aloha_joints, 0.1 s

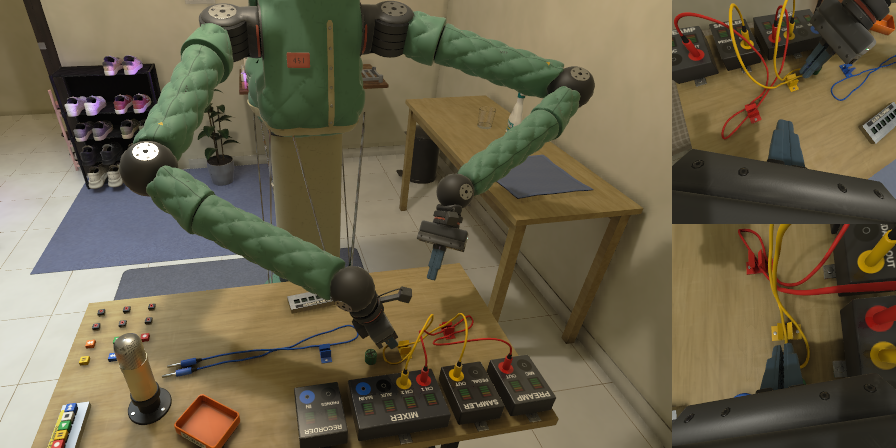R joints 71 21 -97 78 -83 53 -49, 826 84 38, -7 46 -88, 99 15 0, 3. L joints 70 60 -98 120 -142 41 46, 711 211 118, 53 -37 -77, -57 -82 0, 0. Torso joints 777. Base. Camera 1482 -157 817, -82 14 -56, 17 99 1
[1.214, 1.053, -1.711, 2.093, -2.477, 0.708, 0.801, 0.00, 1.244, 0.375, -1.687, 1.358, -1.453, 0.920, -0.859, 0.03, 0.777, 0.000, 0.000, 0.000]

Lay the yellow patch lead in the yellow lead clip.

[1.214, 1.053, -1.711, 2.093, -2.477, 0.708, 0.801, 0.00, 1.233, 0.369, -1.688, 1.343, -1.457, 0.912, -0.869, 0.00, 0.777, 0.000, 0.000, 0.000]
